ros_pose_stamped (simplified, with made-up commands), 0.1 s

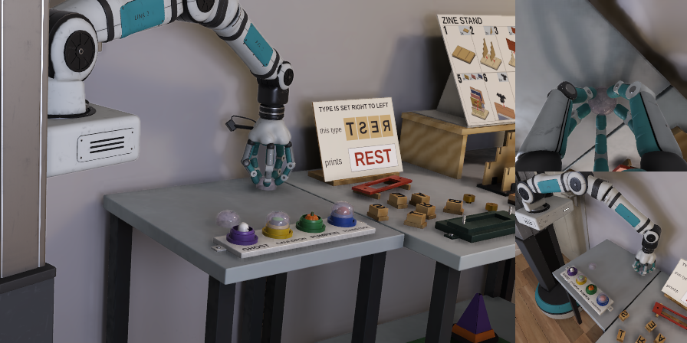R 765 76 874, 0 0 -100, 87 -50 0, 39, tips 0 -25 146, 27 -8 146, 17 24 146, -17 23 146, -24 -8 146. Base. Camera -825 -1129 1427, 76 59 -26, 63 -77 8
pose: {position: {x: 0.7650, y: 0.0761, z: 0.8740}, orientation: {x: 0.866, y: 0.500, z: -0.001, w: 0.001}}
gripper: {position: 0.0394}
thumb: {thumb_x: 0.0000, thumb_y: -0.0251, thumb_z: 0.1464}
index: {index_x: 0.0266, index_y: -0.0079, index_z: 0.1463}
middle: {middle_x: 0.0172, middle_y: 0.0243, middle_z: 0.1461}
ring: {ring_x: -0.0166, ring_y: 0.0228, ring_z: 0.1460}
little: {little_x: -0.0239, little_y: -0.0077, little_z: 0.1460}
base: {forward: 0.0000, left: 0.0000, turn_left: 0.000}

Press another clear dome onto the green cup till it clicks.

pose: {position: {x: 0.7632, y: 0.0732, z: 0.8897}, orientation: {x: 0.866, y: 0.500, z: -0.001, w: 0.001}}
gripper: {position: 0.0237}
thumb: {thumb_x: 0.0000, thumb_y: -0.0098, thumb_z: 0.1395}
index: {index_x: 0.0054, index_y: -0.0014, index_z: 0.1354}
middle: {middle_x: 0.0050, middle_y: 0.0067, middle_z: 0.1361}
ring: {ring_x: -0.0038, ring_y: 0.0054, ring_z: 0.1359}
little: {little_x: -0.0046, little_y: -0.0020, little_z: 0.1352}
